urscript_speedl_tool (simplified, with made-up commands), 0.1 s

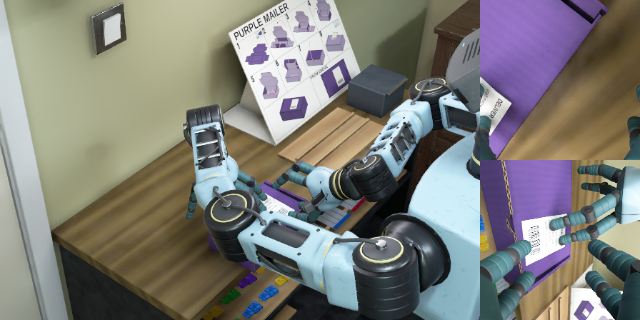R 110 968 1154, -63 60 49, -47 -80 37, 54, tips 19 -35 131, 19 35 131, -19 35 131, -19 -35 131. L -22 1033 1190, 18 98 -1, -98 18 6, 112, tips 19 78 123, 19 -79 124, -19 -79 123, -19 78 123. Base. Camera 1879, 0 61 80, 100 -1 0

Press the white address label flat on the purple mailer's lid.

right: speedl(in_tool([-0.180, 0.085, -0.016, 0.37, 0.01, 0.01]), a=5)
right: rq_move(131)
right: set_thumb([0.000, 0.000, 0.000])
right: set_index([0.000, 0.000, 0.000])
right: set_middle([0.000, 0.000, 0.000])
right: set_ring([0.000, 0.000, 0.000])
left: speedl(in_tool([-0.002, -0.008, -0.039, 0.00, 0.00, 0.00]), a=5)
left: rq_move(0)
left: set_thumb([0.000, 0.000, 0.000])
left: set_index([0.000, 0.000, 0.000])
left: set_middle([0.000, 0.000, 0.000])
left: set_ring([0.000, 0.000, 0.000])
set_base([0.000, 0.000, 0.00])
